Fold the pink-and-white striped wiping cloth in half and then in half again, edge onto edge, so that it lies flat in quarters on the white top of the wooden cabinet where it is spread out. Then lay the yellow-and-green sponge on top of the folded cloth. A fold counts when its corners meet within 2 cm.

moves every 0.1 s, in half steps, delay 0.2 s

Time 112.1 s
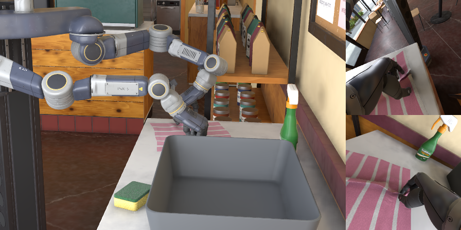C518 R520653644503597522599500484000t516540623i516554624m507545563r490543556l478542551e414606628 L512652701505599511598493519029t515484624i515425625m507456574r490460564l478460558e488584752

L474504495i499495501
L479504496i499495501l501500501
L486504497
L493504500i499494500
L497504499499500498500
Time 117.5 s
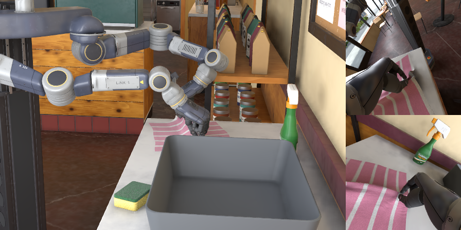C518 R522645643506597523599498484000t516541623i516555624m507545563r490543556l478542551e415602627 L511644699501600509598498519000t516459623i517446624m507455563r490458556l478458551e488581751

R517446478502508473500 L551446480500510474500t501487495e509478473
R517450478502510473500 L554450481500510474500e514498473
R515452479503512475500 L556452480499512475500e515512474
R513454480502512473500i500495499 L554454481499512475500e514504473
R513456483499510472500 L554454481498512473500e512502474
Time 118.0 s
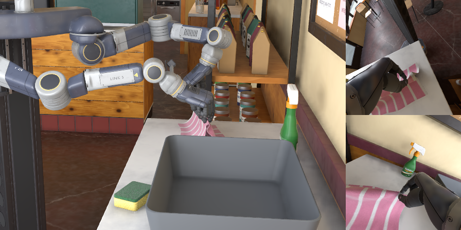C518 R528629637530592524594475477000t516540623i517555624m507545563r490543556l478542551e412604619 L525629694524597508596475512000t515459623i516445624m507455563r490457556l478458551e489573746

R509456485499510472500 L546454483497510472500e512510478
R507458489499508472500t500506498i501495498 L537458487497508472500e507508489
R505466492500504477500 L523466491497506476500e501500497
R501474497500502481500 L509472495498504482500e500498500
R497484499500500488500 L502484499498502489500
